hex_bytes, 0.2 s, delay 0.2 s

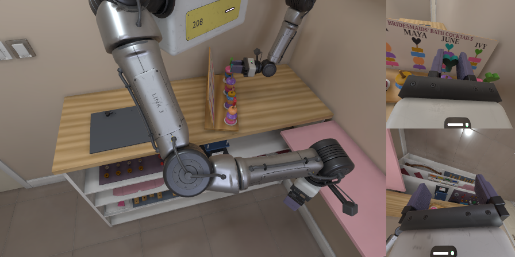R 318 598 271, 0 100 0, -73 0 -69, 94. L 216 645 967, -100 0 5, 5 0 100, 30. Base. Camera 1679, 1 76 65, 100 -1 0

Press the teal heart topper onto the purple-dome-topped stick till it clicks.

800800800800800800000800800800800800800C71800800800
